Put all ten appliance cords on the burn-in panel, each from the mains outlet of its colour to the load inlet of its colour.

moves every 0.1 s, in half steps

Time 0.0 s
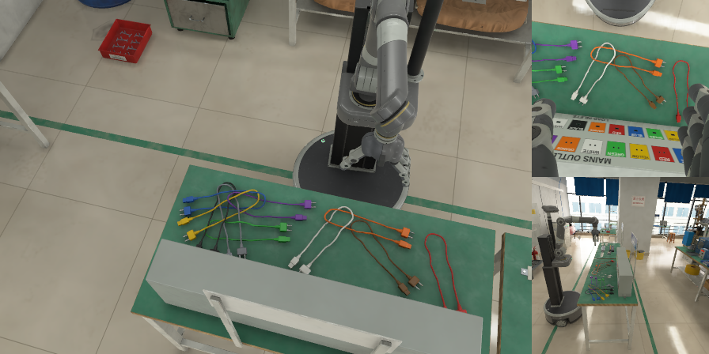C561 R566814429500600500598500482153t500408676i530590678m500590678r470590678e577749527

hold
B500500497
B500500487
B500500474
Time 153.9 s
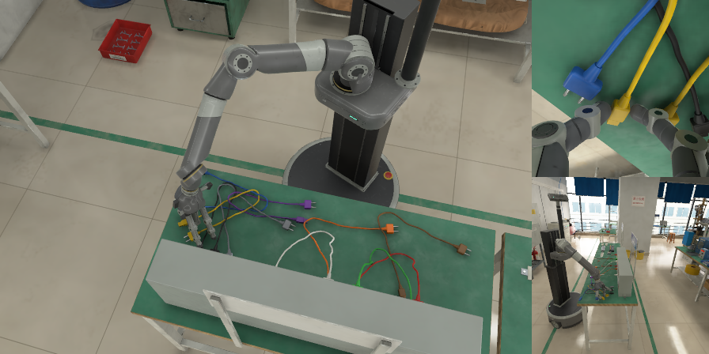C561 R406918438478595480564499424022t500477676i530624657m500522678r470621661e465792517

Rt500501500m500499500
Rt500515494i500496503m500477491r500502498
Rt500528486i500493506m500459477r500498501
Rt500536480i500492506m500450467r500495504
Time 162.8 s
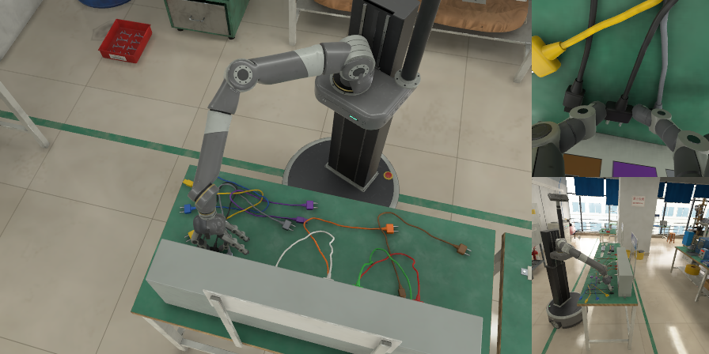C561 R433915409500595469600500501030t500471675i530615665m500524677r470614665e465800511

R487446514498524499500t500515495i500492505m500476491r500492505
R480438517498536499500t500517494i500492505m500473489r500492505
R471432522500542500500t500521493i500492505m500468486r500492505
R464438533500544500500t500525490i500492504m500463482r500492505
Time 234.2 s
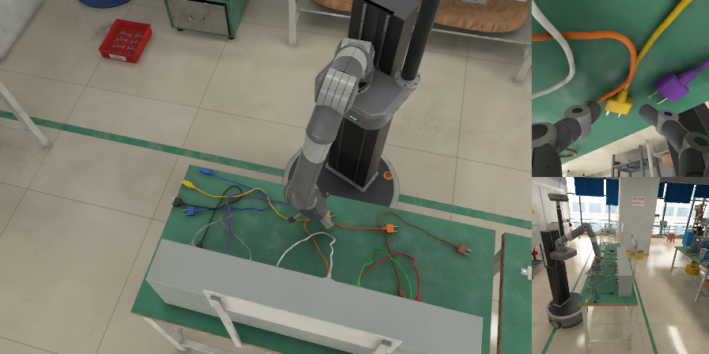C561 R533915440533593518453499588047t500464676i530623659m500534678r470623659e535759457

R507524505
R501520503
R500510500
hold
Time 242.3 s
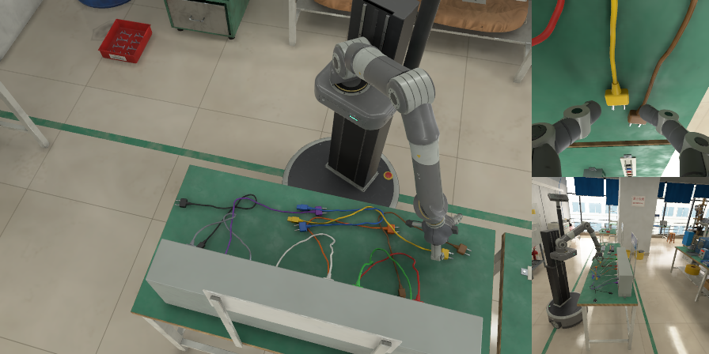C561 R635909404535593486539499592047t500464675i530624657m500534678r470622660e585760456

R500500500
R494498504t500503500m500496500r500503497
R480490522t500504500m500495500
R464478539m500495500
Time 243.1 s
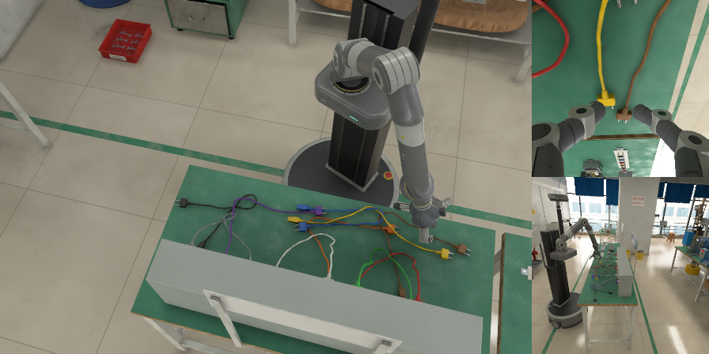C561 R624896415536592486539499592027t500472675i530623658m500522676r470620661e573745465

R464416519502530501500t500499501i500501499m500506502e503426580
R445434522502552501500i500503498
R426460525500564500500
R417482528500566500500
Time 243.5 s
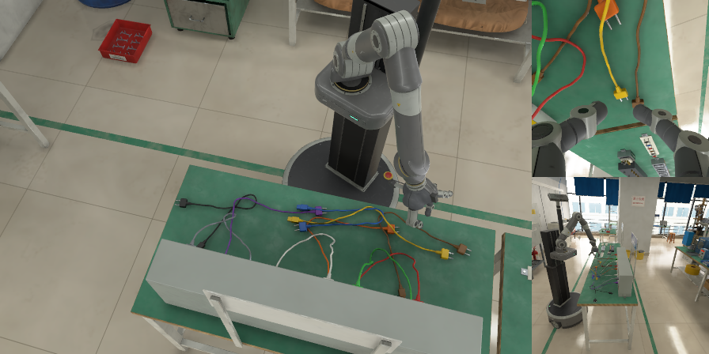C561 R612881420529592475568499573032t500472676i530625656m500526678r470620661e570731481

R414496529502562501500
R417500526502558501500e445488516
R418502528500560500500e449492513
R414502529500564500500e463492517
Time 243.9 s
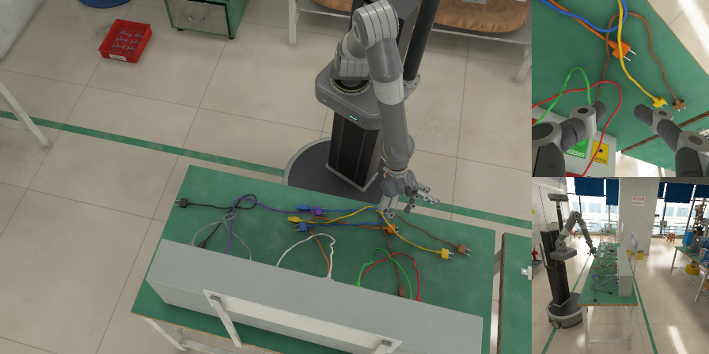C561 R593880426514593465594498534033t500471676i530625657m500527678r470620661e558728486

R412502528500564500500
R411502525501566503500
R408502517501566503500
R408502513502566501500
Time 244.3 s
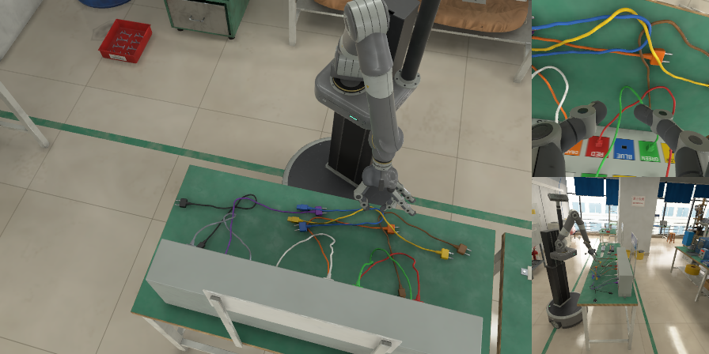C561 R573881430495593463599498483033t500471676i530625657m500527678r470620661e553726489

R408500513502566501500
R408500517501566503500
R411500525499566502500
R412500532500564500500
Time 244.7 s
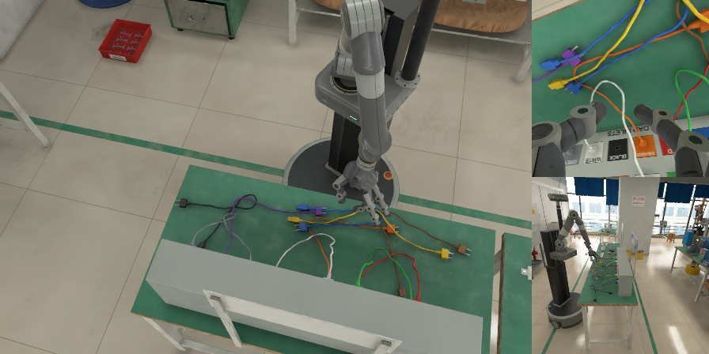C561 R552881435477593470578498437033t500471676i530625657m500527678r470620661e551726491

R415500538502564501500
R413502541502566501500
R415510538501566503500
R418520530501566503500
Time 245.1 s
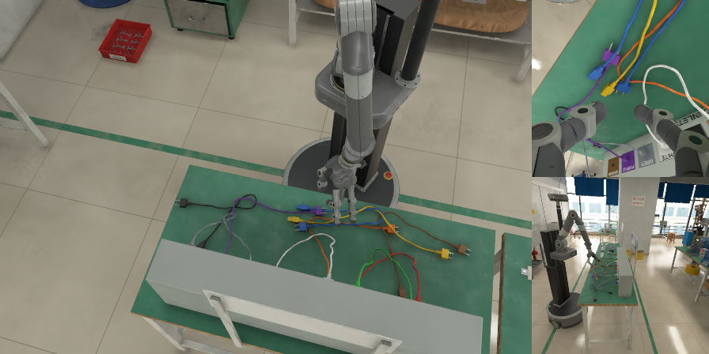C561 R532881443466593485537499407033t500471676i530625657m500527678r470620661e546726491

R435546520500562500500
R459572511500556500500
R481590505502538501500
R496594500499516502500
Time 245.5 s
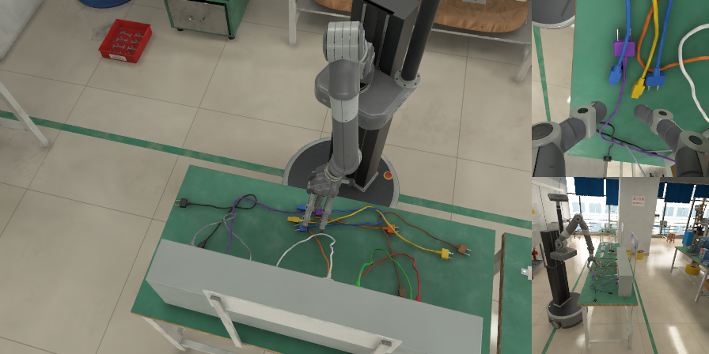C561 R522896447463593501497500400033t500471676i530625657m500527678r470620661e539737475

R500580500
R502560501
R503534499
R502514501
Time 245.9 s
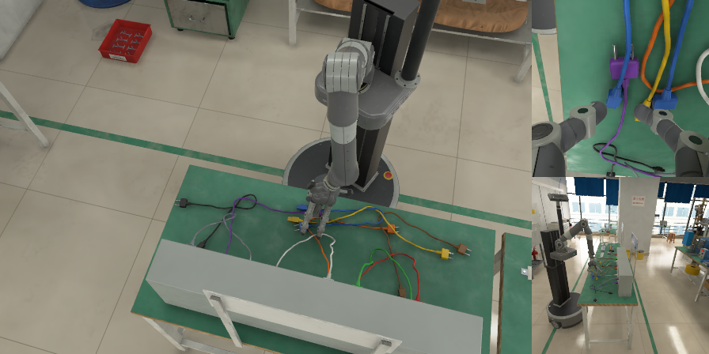C561 R521910447462593501495499400033t500471676i530625657m500527678r470620661e539749464

hold
R502498501501498498500
hold
hold
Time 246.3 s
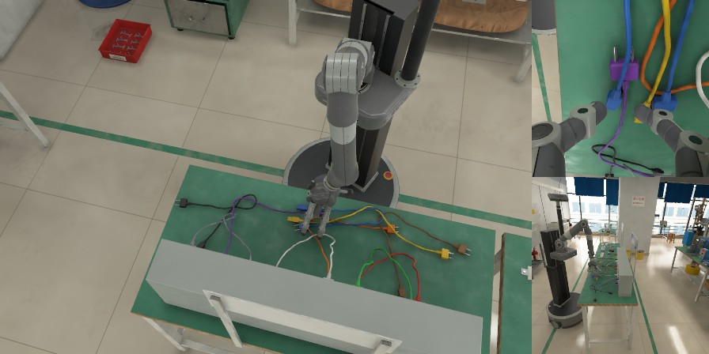C561 R522910447463593501496499400033t500471676i530625657m500527678r470620661e539749464

R498512504500496504500
R495524507499492508500
R494528508499492508500
R492526508500492506500
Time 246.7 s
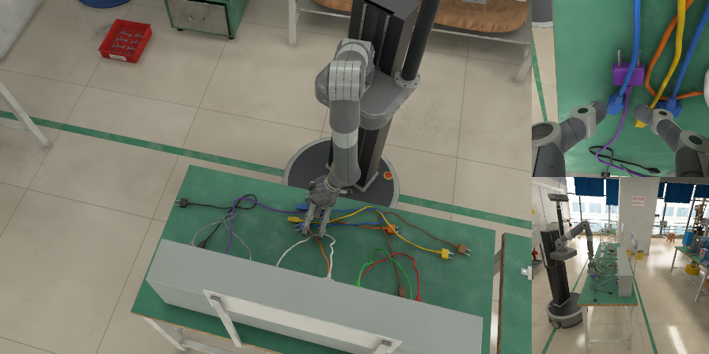C561 R521914448459591499500499400033t500471676i530625657m500527678r470620661e540753460

R491524505
R492518503
hold
R499502502
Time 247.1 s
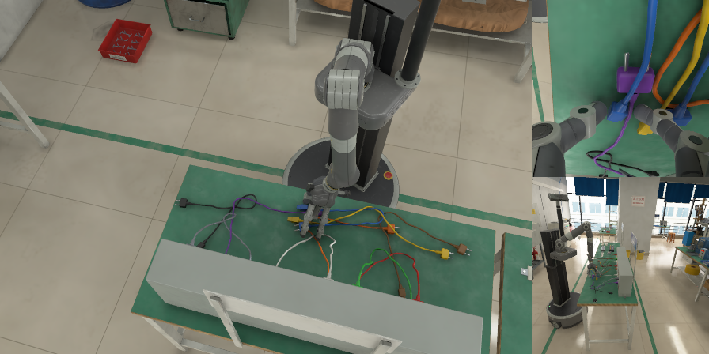C561 R519918449458591498502499400033t500471676i530625657m500527678r470620661e540757457

hold
hold
hold
Rt500503500m500496500
Rt500504500m500495500
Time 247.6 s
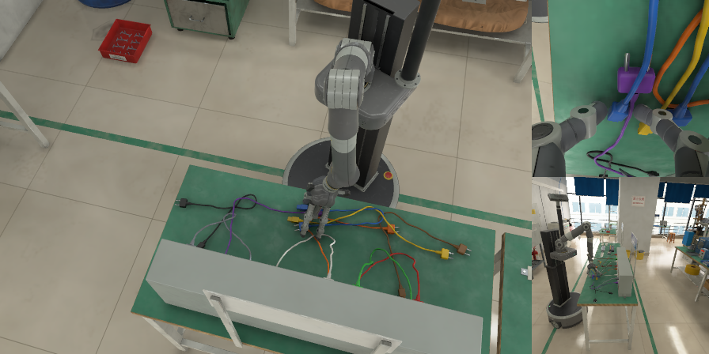C561 R519918449458591498503499400030t500472676i530625657m500525678r470620661e540757457

Rt500504500m500495500
Rt500504500m500495500
R498502499t500504501m500494500
Rt500499500m500494499
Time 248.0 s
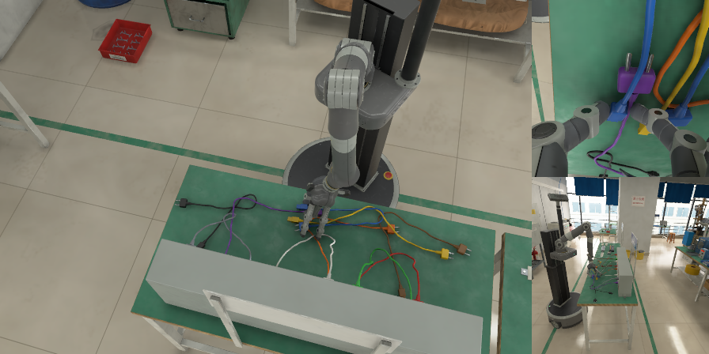C561 R519918449458591498502499400024t500475676i530625657m500522679r470620661e540757457

Rt500499500m500493499
Rm500493499
Rm500493499
Rm500492499
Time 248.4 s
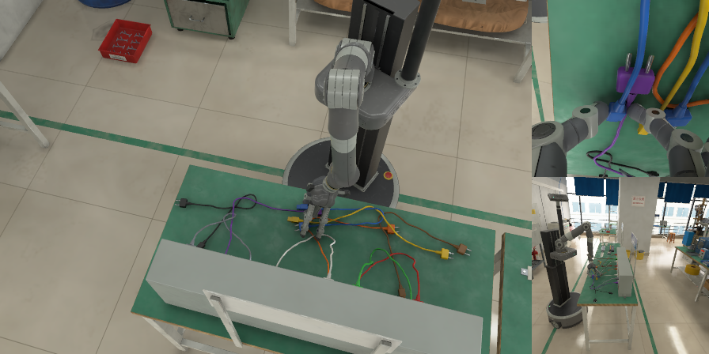C561 R519918449458591498503499400022t500474676i530625657m500519679r470620661e540757457

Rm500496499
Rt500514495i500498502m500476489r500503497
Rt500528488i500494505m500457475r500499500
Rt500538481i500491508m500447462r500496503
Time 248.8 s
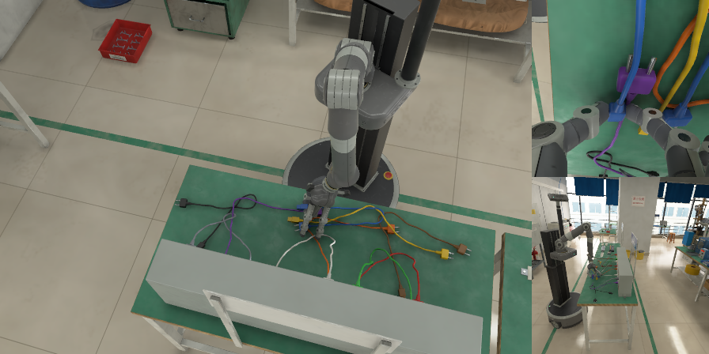C561 R519918449458591498503499400016t500476675i530621660m500515678r470616664e540757457

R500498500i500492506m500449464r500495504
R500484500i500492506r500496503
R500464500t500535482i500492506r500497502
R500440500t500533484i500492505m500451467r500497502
